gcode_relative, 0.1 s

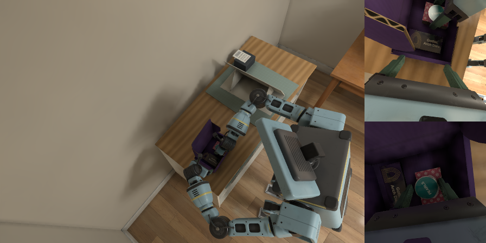R 523 -53 35, 33 -7 -94, -18 -98 1, 64. L 560 105 78, -9 -46 -88, -98 19 0, 100. Base. Camera 307 429 1562, 31 -34 -89, -90 -41 -16

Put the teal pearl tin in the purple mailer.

T1 G91 G1 X-0.2 Y0.3 Z6.1 A0.0 B0.0 C0.0 S64.7
